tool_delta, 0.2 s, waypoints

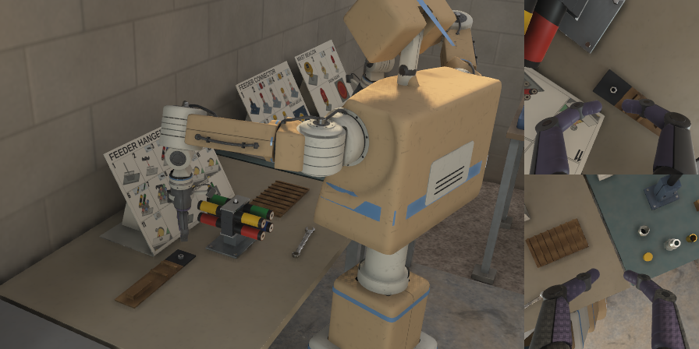R 309 651 1782, -21 94 27, 80 0 60, 34, tips 0 -26 146, 0 25 146. L -178 822 1355, 1 100 0, 22 0 -98, 25, tips 0 21 130, 0 -20 131. Base. Camera 894, 2 43 90, 100 -4 0

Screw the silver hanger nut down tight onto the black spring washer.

R499500500500500500499t500500500i500499500 L493503535500499467501t500500500i500500500 B500500500
